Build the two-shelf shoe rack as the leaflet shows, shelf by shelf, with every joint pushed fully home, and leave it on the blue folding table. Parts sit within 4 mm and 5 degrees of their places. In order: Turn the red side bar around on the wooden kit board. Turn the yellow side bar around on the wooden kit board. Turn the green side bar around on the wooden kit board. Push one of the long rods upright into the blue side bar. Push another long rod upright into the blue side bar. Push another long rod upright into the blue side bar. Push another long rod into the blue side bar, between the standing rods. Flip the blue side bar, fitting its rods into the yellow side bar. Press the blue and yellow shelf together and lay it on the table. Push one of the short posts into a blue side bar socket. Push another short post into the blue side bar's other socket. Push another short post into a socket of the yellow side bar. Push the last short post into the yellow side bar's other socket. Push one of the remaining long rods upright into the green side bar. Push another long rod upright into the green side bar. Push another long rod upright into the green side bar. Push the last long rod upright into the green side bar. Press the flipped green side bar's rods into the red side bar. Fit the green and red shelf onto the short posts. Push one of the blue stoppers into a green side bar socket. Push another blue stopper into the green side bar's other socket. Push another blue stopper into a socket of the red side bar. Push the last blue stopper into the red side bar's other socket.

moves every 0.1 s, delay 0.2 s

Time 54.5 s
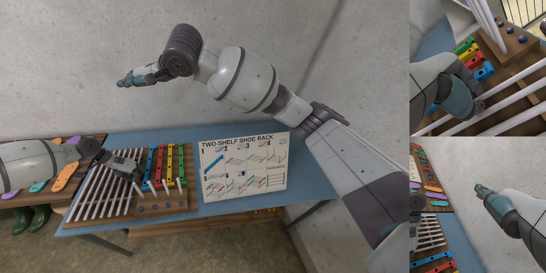C543 R449566367478596517424472558032t574628592i537671627m506689626e587568336 L407662347500600501401500488007t522455652i530427654m506427654e338556259 E493543

L497469499507500500500
L495469497512501500500
Rt499500500 L492473495516502500500
Rt498501500i500500499 L491478495518502500500
L491479495518502500500
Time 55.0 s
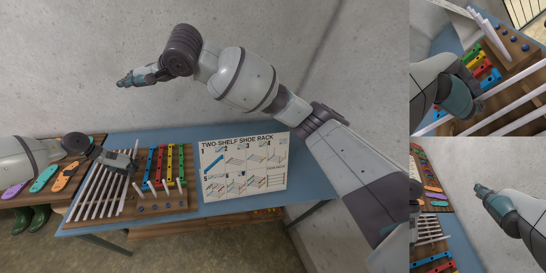C543 R449566367478596517424472558034t574627592i537675623m506689626e587568336 L404648347500598518401502489007t522455652i530427654m506427654e333550246 E493543

L491479496518503500500
Rt499500500i501505494 L491479496518503500500
Rt501500500 L491479496519502500500
Rt499500500 L491480495519502500500
Ri500500499 L491480496519502500500
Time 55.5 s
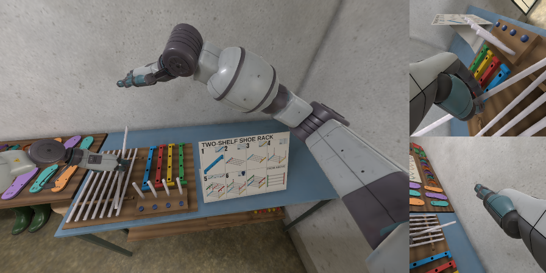C543 R449566367478596517424472558033t573628592i537674624m506689626e587568336 L399636346501587550400504495007t522455652i530427654m506427654e329548226 E493543

L491480497518502499500
L492481499518503499500
Ri500505493 L494484502517505499500
L498488510516508498500
L501491518515510497500
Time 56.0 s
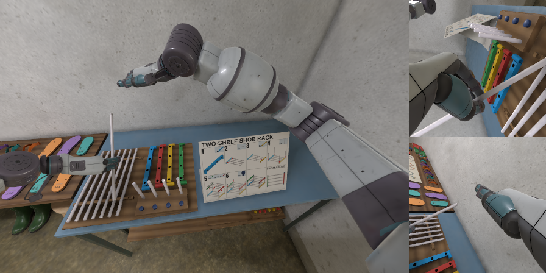C543 R449565367478596517424472558032t572628592i537671627m506689626e587568337 L395624346505565576400505502007t522454652i530427654m506427654e328546212 E493543

L504493525513512496500
L505495527513513496500
L506495528513514496500e502510532
L506495528513514496500
L506493529512514496500
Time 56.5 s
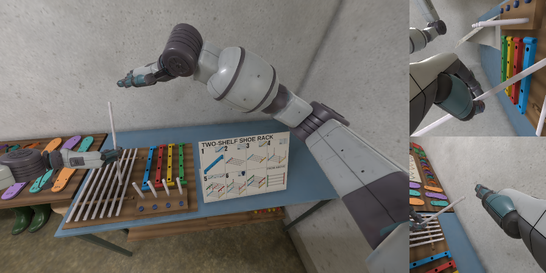C543 R449565367478596517424472558033t572628592i537674624m506689626e587568336 L398619358527544586404509526007t522454652i530427654m506427654e329550222 E493543

L506495528512513496500
L506496528512513496500
L506496528512513496500
L506495529512513495500
L506496530512513496500
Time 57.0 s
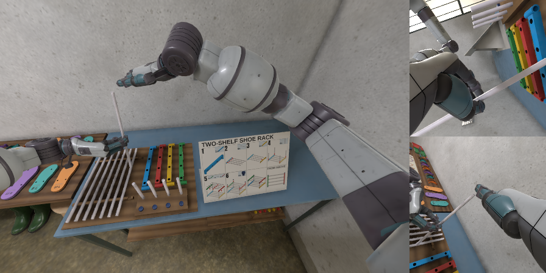C543 R449565367478596517424472558033t572628592i537674624m506689626e587568336 L402615373552522583415508552007t522455652i530427654m506427654e333558243 E493543

L508497530512513496500
L509496529511511496500
L514498528508508498500t502487496e521511540
L517501526505505499500e520507534
L518504522
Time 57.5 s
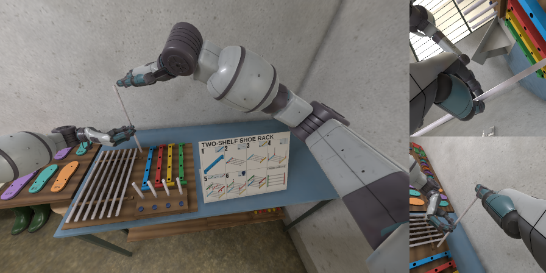C543 R450565367478596517424472558033t572628592i537674624m506689626e587568336 L408612388570502571429501570007t522455652i530427654m506427654e344567266 E493544

L516508516500500500500
L510510509
L504511504
L500509501
L500505500
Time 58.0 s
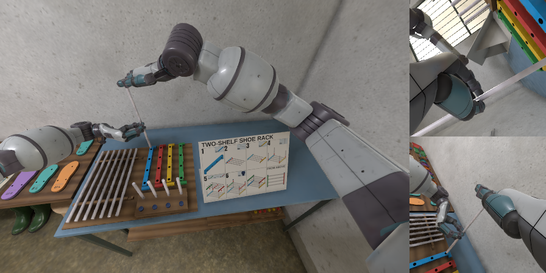C543 R449565367478596517424472558033t572628592i537674624m506689626e587568336 L415616396572500569431500572007t522455652i530427654m506427654e350571275 E493543

L500503500
hold
hold
hold
L498501500
L497503501
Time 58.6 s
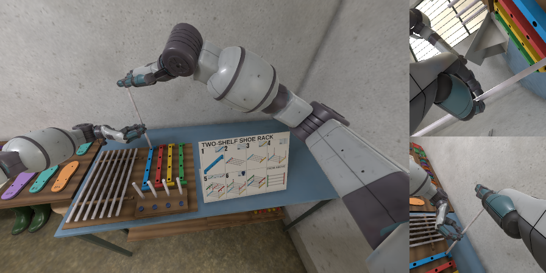C543 R449565367478596517424472558033t572628592i537674624m506689626e587568336 L415618396572500570430500572007t522455652i530427654m506427654e351572276 E493543

L498504501
L500504501
hold
L499501500
hold
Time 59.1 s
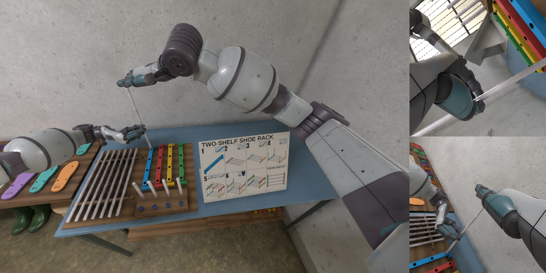C543 R449565367478596517424472558033t572628592i537674624m506689626e587568336 L414620396572500570430500572007t522455652i530427654m506427654e352573276 E493543

hold
R492502506501500501500
R483505514502500502500
R472509523502500503500 L499502500
R464511529503500504500
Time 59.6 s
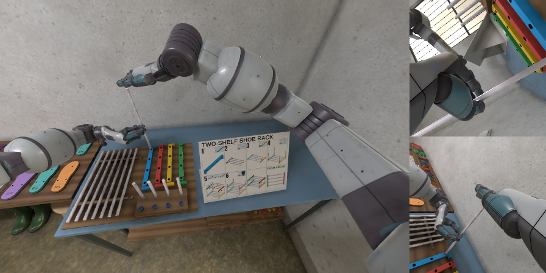C543 R447566369477596518424471558033t572628592i537674624m506689626e584569337 L413620396572500570430500572007t522455652i530427654m506427654e351573276 E493543

R461512532504500505500 L499503501
R460512532504501505500e469509503
R461513532504501505500e468508502 L500501500
R461512532505500506500e468509501 L500501499
R461512531505500506500 L500502499
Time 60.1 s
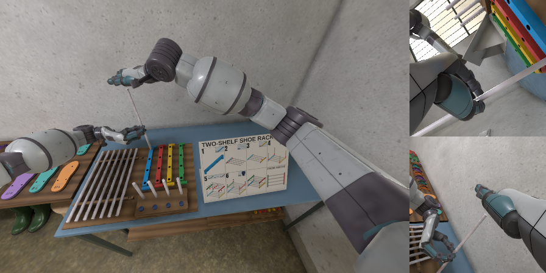C543 R428572385470593522426463557033t572628592i537674624m507689626e567574339 L413621396572500570430500572007t522455652i530427654m506427654e352574276 E493543

R464514528505500505500 L500502500
R474517521504501504500 L500501501
R485521512
R494519505 L501501499
R499513501501500501500
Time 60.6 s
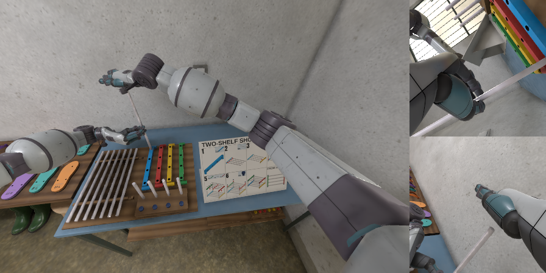C543 R410580399464589528430454554033t572628592i537674624m507689626e553579338 L413622396572500570430500572007t522455652i530427654m506427654e352574276 E493543

R501507500i500499500
hold
Ri501504495
hold
hold
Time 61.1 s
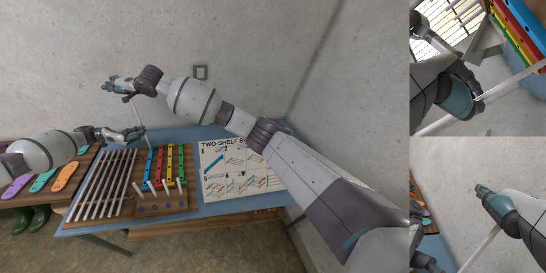C543 R409585400463588529430453554031t572628592i536670628m507689626e553582337 L413622396572500570430500572007t522455652i530427654m506427654e352574276 E493543

R501503500 L500501500
R500506500 L500503500
R500511500i500499500 L500505501
R500513500 L500506501
R500515501i500504495 L500505500
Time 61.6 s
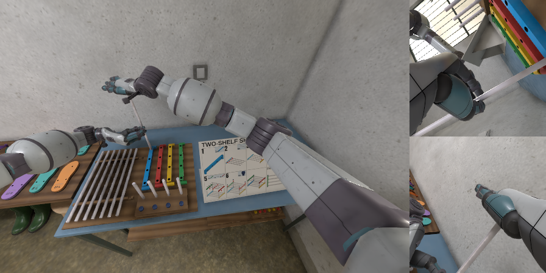C543 R409586400463588529430453554033t572628592i537674624m507689626e553583337 L413623396572500570430500572007t522455652i530427654m506427654e352575277 E493543

R500515500e502505498 L500503500t502491497i500507497m500504498
R500515500 L500501500t500497499i500503499m500501499
R500513500 Lt500501500i500499500m500499500
R500514500i500499500
R499518501 Li500499500m500499500
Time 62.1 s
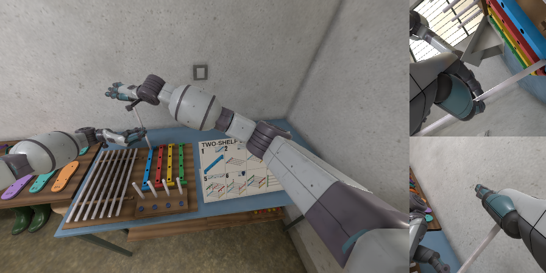C543 R409593400463588529430453554033t572628592i537674624m507689626e554586336 L413624397572500570430500572009t522456653i530427654m506427654e353576277 E493544

R499520502 Lt500500499i500499500m500498500
R499522503i501506492 Lt499502500i500497500m500496500
R499522504 Lt499504500i500496500m500496500
L499501503
R498522505 Li500498500
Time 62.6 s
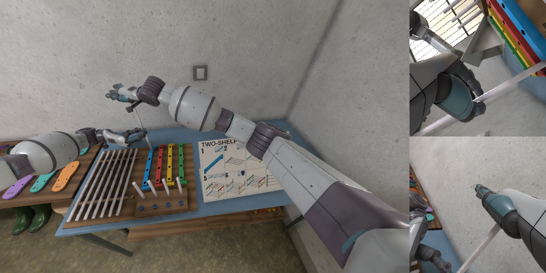C543 R409594400464589529430454554032t572628592i537672626m507689626e553586337 L413625397572500570430500572014t522459653i530424654m506423654e353576279 E493543

Li500499500
Lt500501500i500499500
Ri500499500 Lt500502500m500499500
Ri501503495
hold
Ri501506493 L498501505
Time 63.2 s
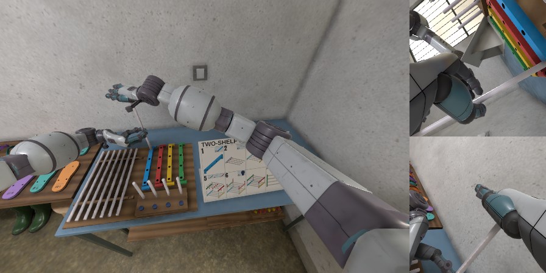C543 R409593400464589529429454554032t572628592i537672626m507689626e553586337 L413624397572500570430500572021t522462653i530421654m506421654e353576278 E493543

L498502506
L498502506
Ri500500499
hold
hold
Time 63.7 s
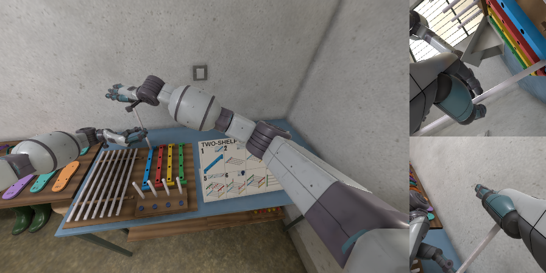C543 R409593400464589529429454554034t572628592i538675623m507689626e553586337 L413624398572500570430500572022t522463653i530421654m506421654e353576279 E493543

R498514505i500505494 L493502498
R498504505 L487502492
R498485504 L481502485498499500500
R499465501i500499500e501482506 L480501478495498501500i500501500m500501500e482487477
R505453493i500499500 L485501476491496503500t500496500i500504500m500504500
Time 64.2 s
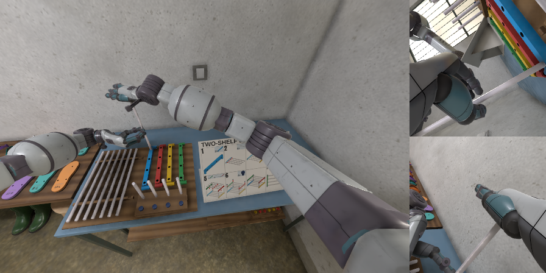C543 R409592400465589528429455554033t572628592i537674623m507689626e553584336 L410625394572501570430500572022t522463653i530421654m506421654e350575273 E493543

R513458484500500500500 L493503478487494505500
R522474473498500498500i501506493 L498507481484493506500i500504500m500504500
R529485466497500497500 L499506484484493506500t500501500i500501500m499500500
R534492462496500496500e532494500 L499507484484493505500t500497499i500503499m500501499
R535494460496500495500 L498507484484493505500t500501500i500501500m500501500
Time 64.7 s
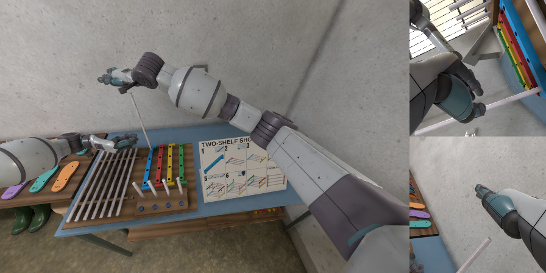C543 R416573392465589528429455555032t572628592i537673625m507689626e561577339 L404627384563521575423509563014t522459653i530425654m506425654e341566261 E493543

R535493458496499495500i500500499 L498506484483493506500m500500501
R535493457496499495500 L498505484483493506500t500496499i500503499m500501500
R536493457496500495500i500499500 L499506484484493505500t501488497i500508497m500504498
R535493458496500495500i501505494e527490497 L499507485484493505500t501485496i500509497m500505498
R534493460496500495500e526488497 L499507486484493506500t501489497
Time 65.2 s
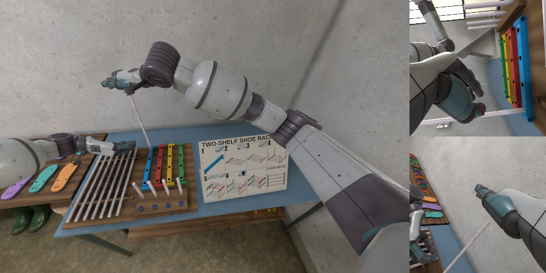C543 R435568369471593523426463557032t572628592i537672626m507689626e577574337 L402631375549549572413517547011t522458652i530428654m506425654e336557251 E493543

R532493464496500495500e522489497 L498506486484493506500t499508503i500493503m500497502
R524497472496500496500e516493498 L499507485483493506500
R514498482i499500500 L499506485483493506500
R506500492 L498506486484493506500m500499500
L498507487484492505500i500499500
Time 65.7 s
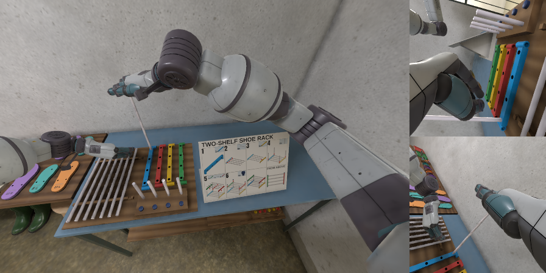C543 R451565350477596518425471559034t572628592i538675623m507689626e587570336 L401635366533574559406519528009t522456653i530427655m506426655e333550248 E493543

Ri500500499 L498507487483492505500e501484505
L499507487483493506500
Ri501500499 L499506487484493506500
R501502500i501506493 L499508486483493506500
L499507486483493506500
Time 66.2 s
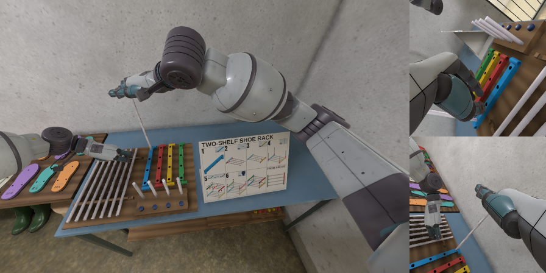C543 R452565349478596517424472559031t572628592i536671627m507689626e588570336 L400639358517591538402515509012t521458653i530426655m506426654e334542250 E493543

L499507487484492506500e503496509
L498509487484492505500e503499509
Ri500499500 L498511488485493505500e503502509
Ri500499500 L499517492488495504500e504507511
L500525493492497503500e504510511
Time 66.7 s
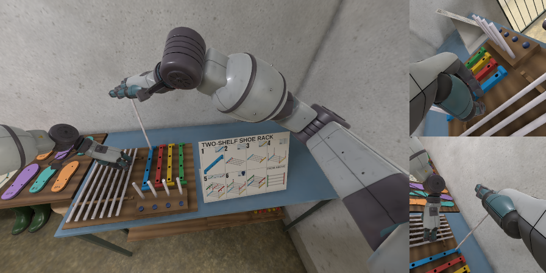C543 R452565349478596517424472559033t572628592i537675623m507689626e588570336 L398644350504599511400505492012t521458653i530426655m506426654e335539254 E493543

Ri501506493 L500524496496498502500
L499518499
L500509500
hold
Ri500500499
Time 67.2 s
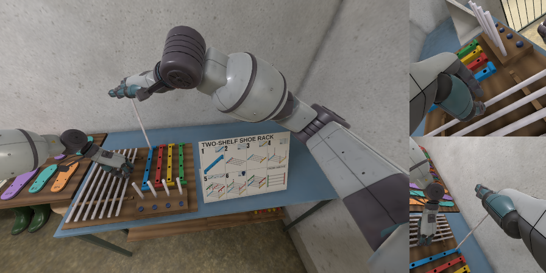C543 R452565349478596517424472559033t572628592i537675623m507689626e588570335 L398654347500600500401500487012t521458653i530426655m506426654e337543258 E493543

L500501500
hold
Ri500504494 L500504499
L501508498
L501513498
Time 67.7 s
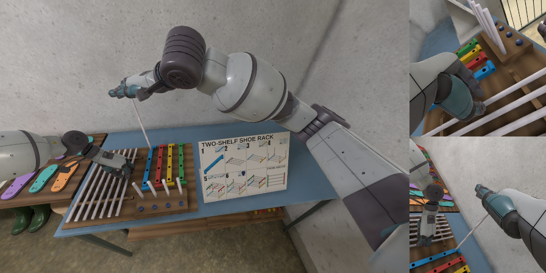C543 R452565349478596517424472559032t572628592i537672626m507689626e588570336 L398654347500600501401500487012t521458653i530426655m506426654e337543258 E493543

L501515498501500500500
L501514499
L500512500
L500509500
L500505500
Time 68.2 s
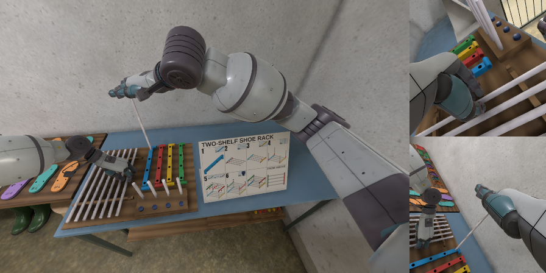C543 R452565349478596517424472559033t572628592i537674624m507689626e588570336 L399661346500600501401500487012t521458653i530426655m506426654e338547260 E493543

L499503500
Lt500502500
hold
Li500501500
Lt500496499i500505498m500502499
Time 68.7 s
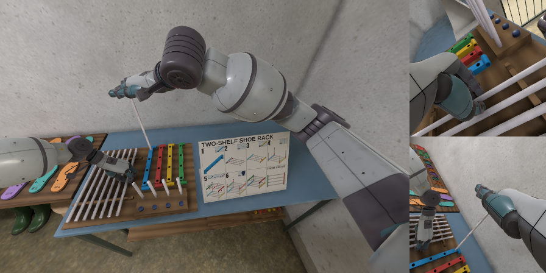C543 R452565349478596517424472559033t572628592i537674624m507689626e588570336 L398663346500600501401500487011t522456653i530425655m506425654e338547260 E493543

Lt501490497i500508497m500504498
Lt501485496i500511496m500505498
hold
hold
hold
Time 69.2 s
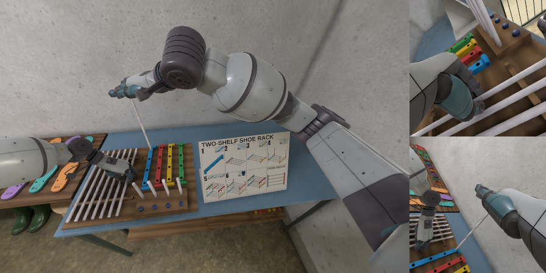C543 R452565349478596517424472559033t572628592i537674624m507689626e588570336 L398663346500600501401500487007t522455652i530427654m506426654e338547260 E493543

hold
L500494500
L500486499
L500475499503500500500
L499468499507501500500
L498469497512502499500e490489472
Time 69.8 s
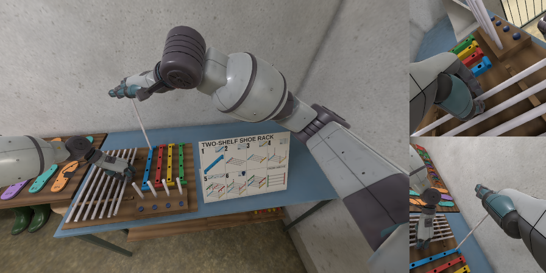C543 R452565349478596517424472559033t572628592i537674624m507689626e588570335 L398657346500600503401500487007t522454652i530427654m506426654e337545257 E493543

L497474496515502499500e489493466
L496478496517503500500
L496479496518503500500
L496478497519503499500
L496479496518503499500
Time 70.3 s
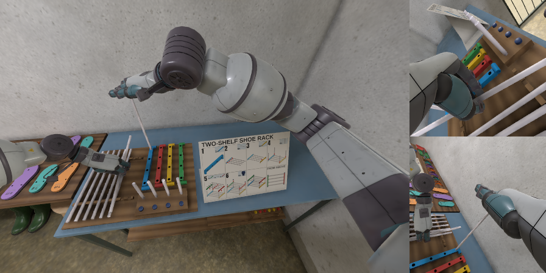C543 R452565349478596517424472559033t572628592i537674624m507689626e588570336 L397643345500595531400503492007t521454652i530427654m506426654e331542238 E493543

L496480496518503499500
L496480497518502499500
L496481497518502500500
L496481497519503500500
L497482498518504499500
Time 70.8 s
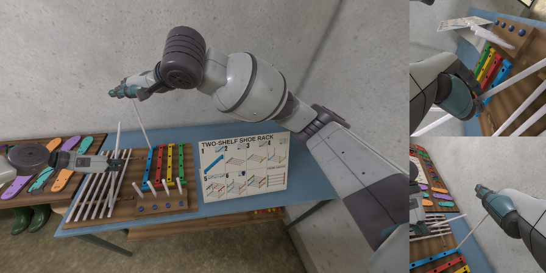C543 R452565349478596517424472559033t572628592i537674624m507689626e588570336 L395631345503579561400505498007t521454652i530427654m506426654e328544219 E493543

L498483500517505498500
L500487504515508497500
L502491509513511496500
L504494514512513495500
L504496516511514495500
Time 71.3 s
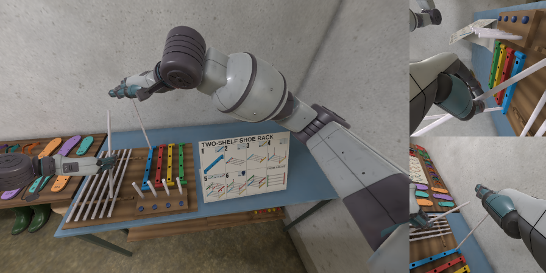C543 R452565349478596517424472559033t572628592i537674624m507689626e588570336 L395622347515558580401508513007t521454652i530427654m506426654e328545212 E493543

L505496516511515495500
L506495516511515495500e502503530
L506495516511514495500
L505495516511514496500
L505497516510515496500
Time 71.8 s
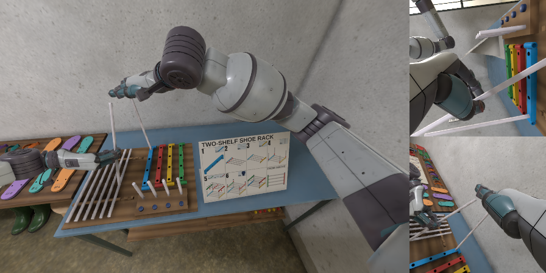C543 R452565349478596517424472559033t572628592i537674624m507689626e588570336 L399618355542538582410512541007t521454652i530427654m506426654e329547227 E493543

L506497517510515495500
L506496517510514495500
L506497517510514495500
L506495517511514495500
L507496517510514495500e515509541
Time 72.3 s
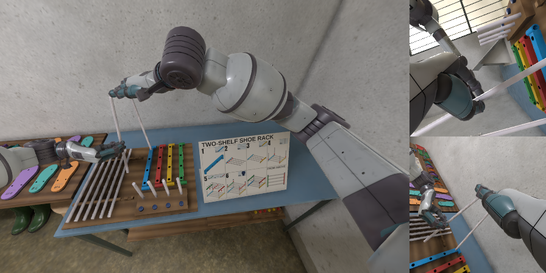C543 R452565349478596517424472559033t572628592i537674624m507689626e588570336 L402615364567519572426509566007t521454652i530427654m506426654e333553246 E493544

L507496518510514496500
L510497518509512496500
L515501518506509497500
L520502518504506498500
L521504516
